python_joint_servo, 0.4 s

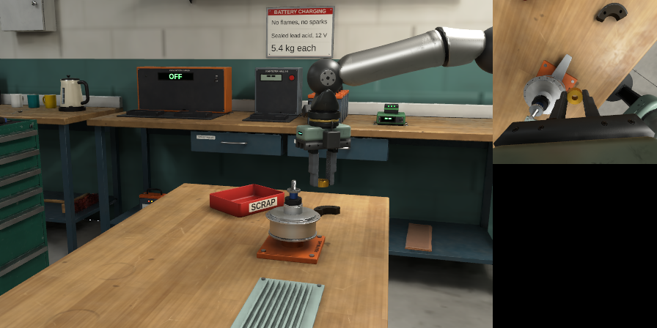R joints 36 24 49 89 -19 75 -111, 550 1 141, 0 0 -100, -80 -60 0, 28. Torso joints 395. Camera 418 1104 406, 26 -94 -21, -96 -27 0
arm.servo_j([0.633, 0.427, 0.863, 1.555, -0.331, 1.312, -1.942])
arm.gripper.move(0.028)
torso.move(0.395)

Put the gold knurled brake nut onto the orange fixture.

arm.servo_j([0.477, 0.581, 0.970, 1.277, -0.470, 1.516, -2.278])
arm.gripper.move(0.000)
